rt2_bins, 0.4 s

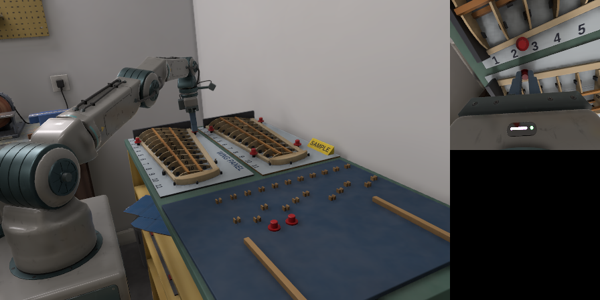R 526 561 34, 5 -1 -100, -24 -97 0, 13. Base. Camera 161 -663 387, 34 88 -34, 92 -39 -7

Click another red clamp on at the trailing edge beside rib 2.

0 128 128 131 128 128 128 255 128 128 128
